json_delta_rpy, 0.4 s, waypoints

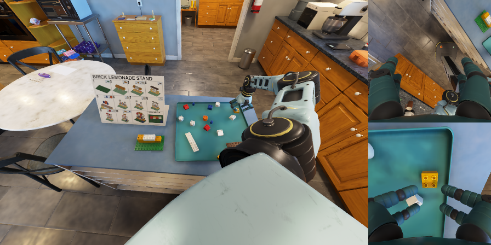R 295 -701 42, 0 0 -100, -67 -74 0, 34, tips 19 -25 109, 19 26 110, -19 25 109, -19 -25 109. L 355 352 565, 0 0 -100, 0 -100 0, 112, tips 19 66 131, 19 -66 131, -19 -66 131, -19 66 131. Base. Head -41 52. Camera 108 -51 646, 46 -40 -79, -66 -75 0

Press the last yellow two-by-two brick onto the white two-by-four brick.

{"right": {"position": {"x": 0.1, "y": 1.4, "z": -2.4}, "rotation": {"roll": 0.2, "pitch": 0.2, "yaw": 0.0}, "grip": 0.30, "thumb": {"thumb_x": 0.0, "thumb_y": -0.1, "thumb_z": -0.1}, "index": {"index_x": 0.0, "index_y": -0.2, "index_z": -0.1}, "middle": {"middle_x": 0.0, "middle_y": -0.4, "middle_z": -0.1}, "ring": {"ring_x": 0.0, "ring_y": 0.2, "ring_z": 0.0}}, "left": {"position": {"x": -0.1, "y": 0.3, "z": 0.0}, "rotation": {"roll": -0.1, "pitch": 0.1, "yaw": 0.0}}, "base": {"forward": -0.1, "left": 0.0, "turn_left": 0.0}, "head": {"pan": 0.2, "tilt": 0.0}}
